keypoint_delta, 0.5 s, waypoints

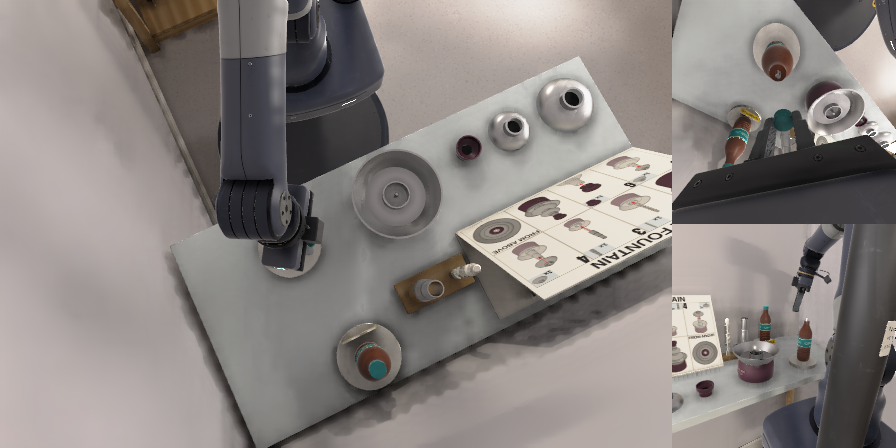R -42 766 97, 21 98 -3, 13 0 99, 26. Camera 1871, 0 99 15, 100 0 0

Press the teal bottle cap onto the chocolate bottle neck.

R455510517500500524495500472
